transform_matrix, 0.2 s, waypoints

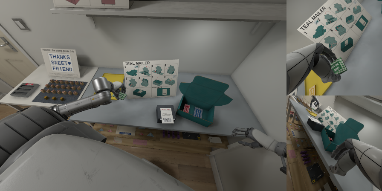R 536 -362 85, 15 24 -96, 50 82 28, 28, tips 15 28 134, 26 72 135, 7 72 135, -11 43 71. L 466 408 113, 2 1 -100, -100 -7 -2, 50, tips 13 -15 134, 26 -81 135, 7 -81 136, -11 -47 60. Base. Head 28 52. Camera 120 35 717, 54 29 -79, 47 -88 0
right matrix: -0.852 0.503 0.146 0.536 0.524 0.817 0.240 -0.362 0.002 0.281 -0.960 0.085; gripper: 0.028; thumb: 0.015 0.028 0.134; index: 0.026 0.072 0.135; middle: 0.007 0.072 0.135; ring: -0.011 0.043 0.071
left matrix: 0.075 -0.997 0.023 0.466 -0.997 -0.075 0.009 0.408 -0.007 -0.024 -1.000 0.113; gripper: 0.050; thumb: 0.013 -0.015 0.134; index: 0.026 -0.081 0.135; middle: 0.007 -0.081 0.136; ring: -0.011 -0.047 0.060
base: 0.000 0.000 0.000
head: 0.493 0.903

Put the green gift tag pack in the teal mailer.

right matrix: -0.853 0.502 0.145 0.536 0.523 0.818 0.240 -0.362 0.002 0.281 -0.960 0.085; ring: -0.011 0.044 0.071
left matrix: -0.091 -0.996 0.024 0.481 -0.996 0.091 0.006 0.374 -0.008 -0.023 -1.000 0.115; gripper: 0.035; thumb: 0.014 -0.031 0.132; index: 0.025 -0.074 0.134; middle: 0.007 -0.074 0.134
head: 0.491 0.903
